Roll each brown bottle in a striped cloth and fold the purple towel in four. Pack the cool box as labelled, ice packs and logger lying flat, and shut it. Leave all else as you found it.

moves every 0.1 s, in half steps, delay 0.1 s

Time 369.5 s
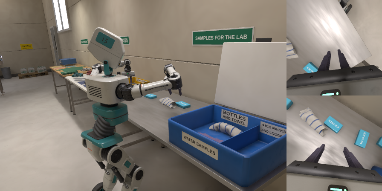C517 R563632678523591535585499448082e550581581 L458633761499600500400499497030e386575742

R483518578501466486500
R483520578501466486500
R483520578501466486500
R485522578501466486500
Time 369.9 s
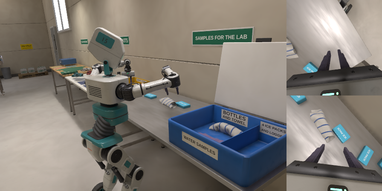C517 R560636696522589540595489472082e549582594 L458633761500600500400500497030e386575742

R487522579501466484500
R489524579503466486500
R489526579503466486500
R489528579503466486500
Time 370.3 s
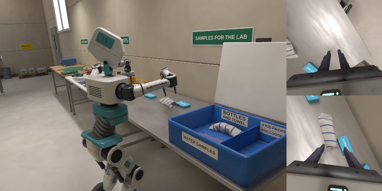C517 R557641713520587546598478498082e546585607 L458633761500600500400500497030e386575742

R491528579503468486500
R494522567503474488500
R494516549503480492500
R497510530504486496500
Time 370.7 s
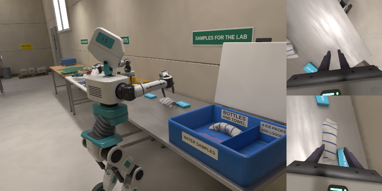C517 R555647730518584551593469520082e540590620 L458633761500600500400500497030e386575742

R499506516504492498500
R501502508502498498500
hold
hold
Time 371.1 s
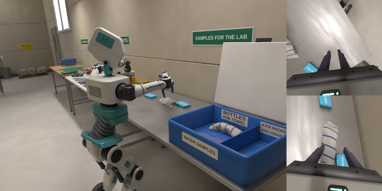C517 R554648734516583554590466526082e538592623 L458633761500600500400500497030e386575742

hold
E508502
E531509
E564520
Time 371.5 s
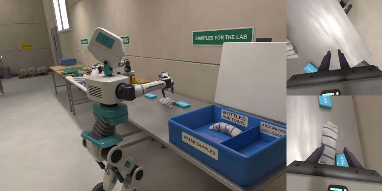C517 R554648734516583553590466526082e538592623 L458633761500600500400500497030e386575742

E596530
E616536
E618536
E602531
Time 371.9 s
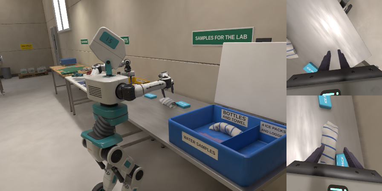C517 R554648734516583553590466526082e538592623 L458633761500600500400500497030e386575742

E570522
hold
hold
hold
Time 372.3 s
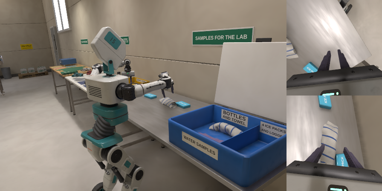C517 R554648734516583553590466526082e538592623 L458633761500600500400500497030e386575742

hold
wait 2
R499502502
R500512507
R500526513
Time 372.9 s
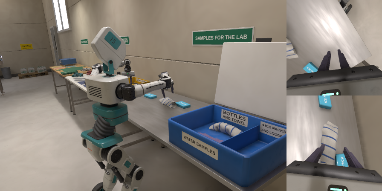C517 R554649735516583554590466526082e538592623 L458633761500600500400500497030e386575742

R502540521
R502548527
R501550528
R501546526
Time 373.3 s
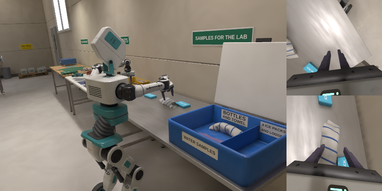C517 R555658739516583553590466526082e535596628 L458633761500600500400500497030e386575742

R500542523
R501538518
R500530513
R500522510
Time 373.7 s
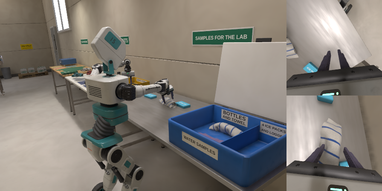C517 R555667744516583553590466526082e529602634 L458633761500600500400500497030e386575742

R500512507
R500508503
R500504503
hold
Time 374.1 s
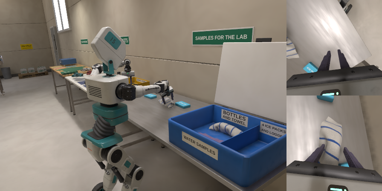C517 R555669745516583553590466526082e526604636 L458633761500600500400500497030e386575742

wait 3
R500502500500500500460
R500502500500500500460
R500502500500500500460
hold
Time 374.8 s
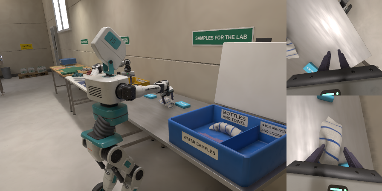C517 R555669745516583553590466526082e526604637 L458633761500600500400500497030e386575742

hold
R502498501501500498460
R502500501500500500490
R502500501500500500490
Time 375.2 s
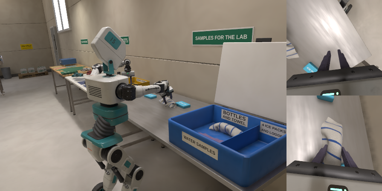C517 R555669745516583554590466526058e526604637 L458633761500600500400500497030e386575742

R500500500500500500490
hold
hold
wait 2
R500488497
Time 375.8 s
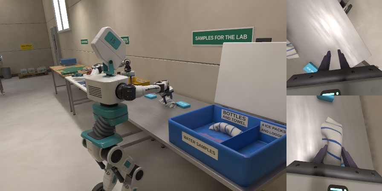C517 R555669745516583553590466526058e526604637 L458633761500600500400500497030e386575742

R499474494
R497454490500502500500
R496440482500504500500
R496434475500506503500
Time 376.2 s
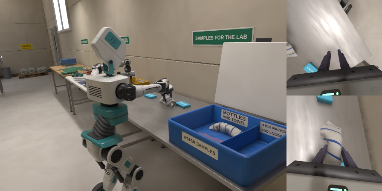C517 R554663743517583553591466525058e528601635 L458633761500600500400500497030e386575742

R496436469499510504500
R493434462498514506500
R491432456498516506500
R491432448500518507500
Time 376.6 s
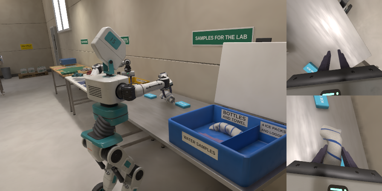C517 R553649736518584551594469517058e535593628 L458633761500600500400500497030e386575742

R490434443498522509500e524452455
R493436440498524509500
R492436437498526509500
R496440432500528510500
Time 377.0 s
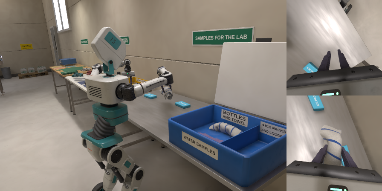C517 R551635724522585548597475501058e540583618 L458633761500600500400500497030e386576742

R497444428500530510500
R498448426500530510500
R498450426500532510500
R499452424502532511500
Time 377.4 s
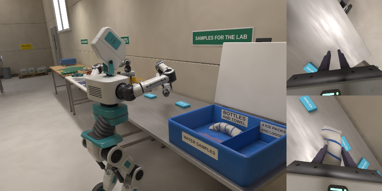C517 R551623708526587543596482479058e544576607 L458633761500600500400500497030e386576742

R501452426502532511500
R502460437503528510500
R500470453502520507500
R499482472499512504500
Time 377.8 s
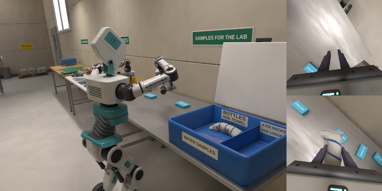C517 R551614693528587539590490458058e546571596 L458633761500600500400500497030e386576742

R499488484499508502500
hold
hold
hold
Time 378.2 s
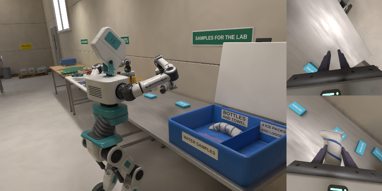C517 R551612690529588538588491453058e546570593 L458633761500600500400500497030e386576742

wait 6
E496499
E477493
E446483
E413473
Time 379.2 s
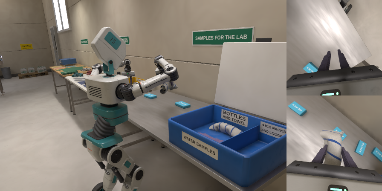C517 R551612690529588538588491453058e546570593 L458633761500600500400500497030e386576742

E389465
E381463
E392466
E419475
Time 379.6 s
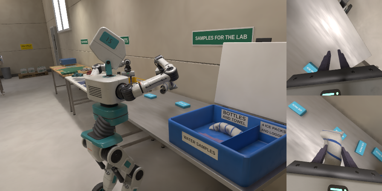C517 R551612690529588538588491453058e546570593 L458633761500600500400500497030e386576742

hold
hold
hold
hold
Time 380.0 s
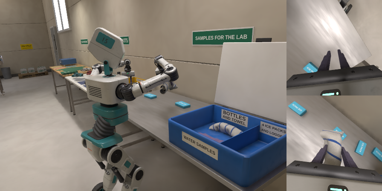C517 R551612690529588538588491453058e546570593 L458633761500600500400500497030e386576742

hold
hold
hold
R505496486502508502500
R513496469502516504500
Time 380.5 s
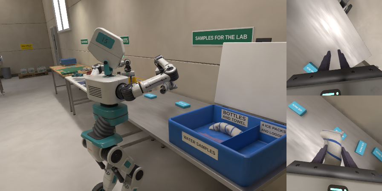C517 R551612690529588538588491453058e546570593 L458633761500600500400500497030e386576742

R522494452505524506500
R527492439505532506500e504496453
R530492433505536506500e502496452
R531492435505536508500e502500452
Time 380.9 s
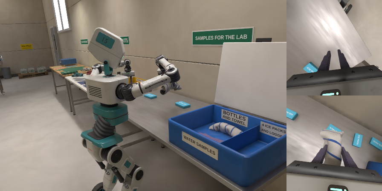C517 R556611679533588534576496436058e547570585 L458633761500600500400500497030e386576742

R529494435505536508500e502506454
R529494435505536506500e500504454
R528494433506534503500e498504452
R531492435506534503500
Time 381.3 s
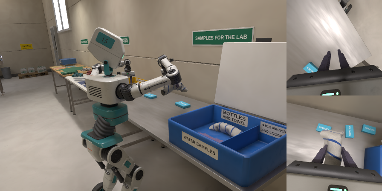C517 R562610664538588529556503417058e547571575 L458633761500600500400500497030e386576742

R530492433506536505500
R531492435506536503500
R531494435506536501500
R530494433506536501500
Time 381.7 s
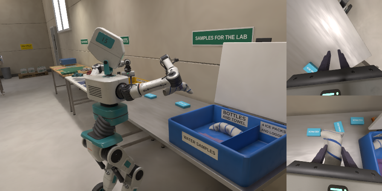C517 R569609650542588523532509406058e546573564 L458633761500600500400500497030e386575742

R530494431506536501500
R530494431506536501500
R532494429506536501500
R532494427504536500500
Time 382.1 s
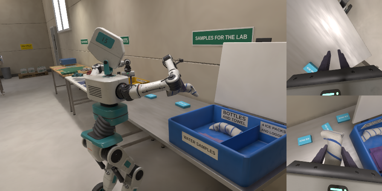C517 R576609635546587515505514401058e545576556 L458633761500600500400500497030e386575742

R534494425502536500500
R534494425502536500500
R532496425504536498500e485506467
R532496425504536498500
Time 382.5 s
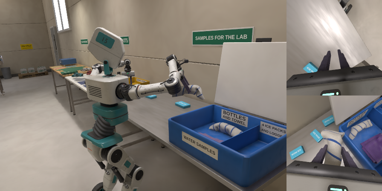C517 R583608618549587504478517404058e542579548 L458633761500600500400500497030e386575742

R532496425502536498500
R532496425502536498500
R532498425502536498500
R531498423502534498500
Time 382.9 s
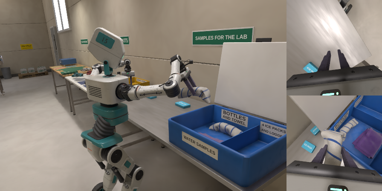C517 R590608602549587493453519414058e539582542 L458633761500600500400500497030e386576742

R533500421502532498500
R535502419500530498500
R535506417500528500500
R535508415500526500500
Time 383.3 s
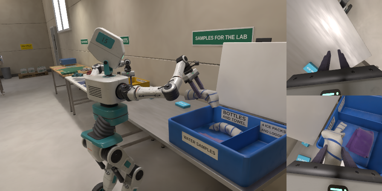C517 R598608584547586482434521427058e537585537 L458633761500600500400500497030e386576742

R535510413500526498500
R533512415498524498500
R529520421498522498500
R526528431500518498500
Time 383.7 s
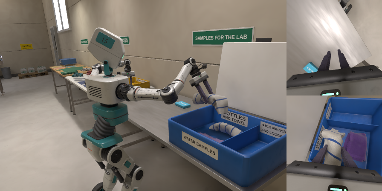C517 R605612565543587474422520441058e534589533 L458633761500600500400500497030e386576742

R519546444500512500500
R512562457500508500500
R505576469
R500584480
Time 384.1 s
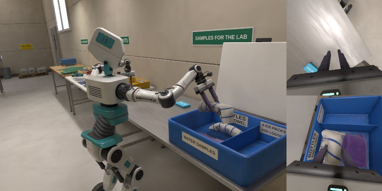C517 R609623553541586470417521448058e530593528 L458633761500600500400500497030e386576742

R499588486498500500500
R499586490498500502500
R500572496e491512493 Le500498500
R500552500
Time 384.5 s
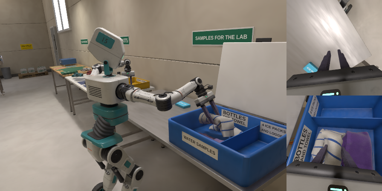C517 R609643550540586469417519448058e526596523 L458633761500600500400500497030e386576742

R500530502
R498518500500500502500
hold
hold
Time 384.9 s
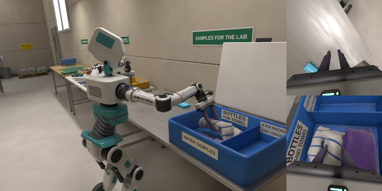C517 R609650550539587469417519448058e525597523 L458633761500600500400500497030e386575742

hold
hold
hold
R500496502
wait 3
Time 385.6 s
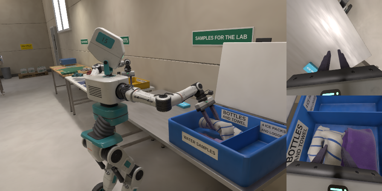C517 R609650550539587469417519448058e525597523 L458633761500600500400500497030e386575742

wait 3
R500504502
R504514504
R509524507
R511530511
R511530513
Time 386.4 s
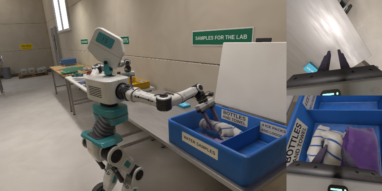C517 R610653551539587469417519448058e526597524 L458633761500600500400500497030e386575742

R513528515498500502500
R513524513
R513522513498500502500
R509516509
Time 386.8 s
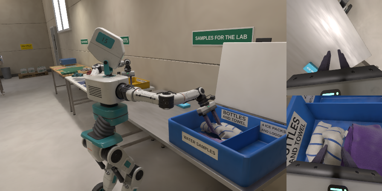C517 R613660554538587468416517448058e530595527 L458633761500600500400500497030e386575742

R505510506498500502500
R504504504
R502500504
hold
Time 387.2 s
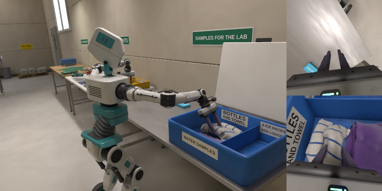C517 R615663555537587467416516448058e532594530 L458633761500600500400500497030e386575742

hold
hold
R500500500500500500512
hold
hold
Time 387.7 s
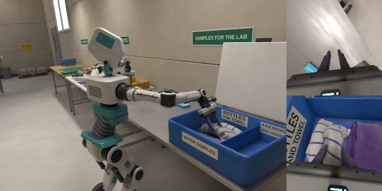C517 R615663555537587467416516448058e533594530 L458633761500600500400500497030e386575742

hold
hold
hold
hold
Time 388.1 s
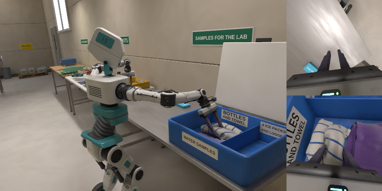C517 R615663556537587467416516448070e533594530 L458633761500600500400500497030e386575742

hold
hold
hold
R500502498
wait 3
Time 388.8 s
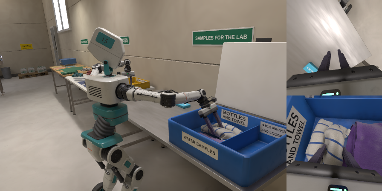C517 R615663555537587467416516448070e532594530 L458633761500600500400500497030e386575742

R496490502
R493478507
R487464511
R483456514
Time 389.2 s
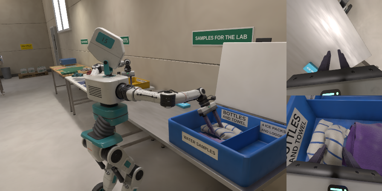C517 R614660556537587467416515448070e532594530 L458633761500600500400500497030e386575742

R483450514502500500500
R483446515
R481442518502500502500
R480440520502498502500
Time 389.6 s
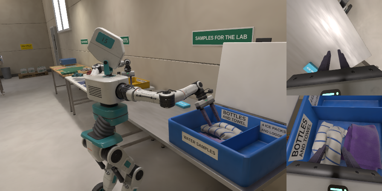C517 R610648560537587468416516448070e531594529 L458633761500600500400500497030e386575742

R480436520504498502500
R479434518504500502500
R479432518504500502500
R479436518504500502500
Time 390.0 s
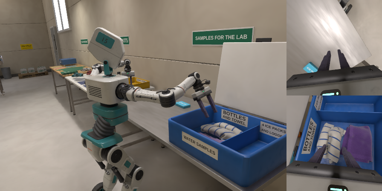C517 R605634564536589472417517447070e531593529 L458633761500600500400500497030e386575742

R485446515502500502500
R489460511502500502500
R493474507502500502500
R496486504
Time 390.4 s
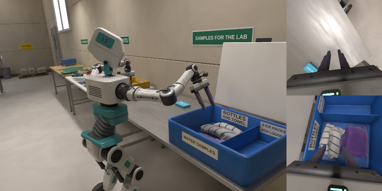C517 R602623567536590474417518448070e533591531 L458633761500600500400500497030e386575742

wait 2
R500500500
hold
L500500500500498498540
R493498507500496500500 L502500502500492498540
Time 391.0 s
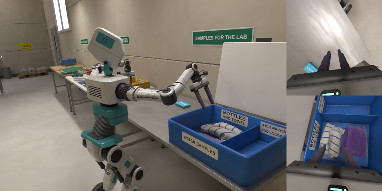C517 R602622567535590474417517448070e533590532 L458633761500600500400500497030e386575742

R481494514502492502500 L506502503498484500540
R470492523502486504500 L510504505498474500540
R462490529502482504500 L513504507498468500540
R459488532502482504500 L515504509498466500540
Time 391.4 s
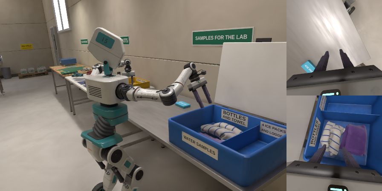C517 R598621570536591477420517443070e533591531 L459633762500600499401500485057e387576742

R461488534504482504500 L515504509498466500536
R461490534503480506500 L515504509498464498500
R459490534503480506500 L515504509498464498500
R459488534503480506500 L515504509500466498500
